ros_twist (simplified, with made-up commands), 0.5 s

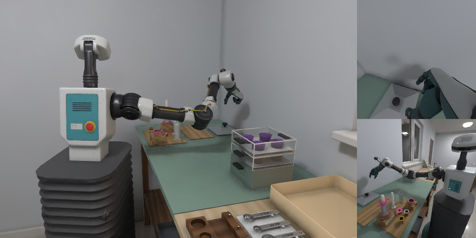R 519 -689 213, 49 23 -84, 33 -94 -6, 41, tips 15 8 125, 15 86 126, 6 44 74, -10 40 66, -22 39 59. Base. Camera -1092 -489 521, 97 8 -25, 8 -100 -1

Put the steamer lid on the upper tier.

twist: {linear: {x: 0.040, y: 0.013, z: -0.039}, angular: {x: 0.02, y: -0.14, z: 0.03}}
gripper: {position: 0.041}
thumb: {thumb_x: 0.000, thumb_y: 0.000, thumb_z: 0.000}
index: {index_x: 0.000, index_y: 0.000, index_z: 0.000}
middle: {middle_x: 0.000, middle_y: 0.000, middle_z: 0.000}
ring: {ring_x: 0.000, ring_y: 0.000, ring_z: 0.000}
little: {little_x: 0.000, little_y: 0.000, little_z: 0.000}
cmd_vel: {linear: {x: 0.000, y: 0.000}, angular: {z: 0.000}}
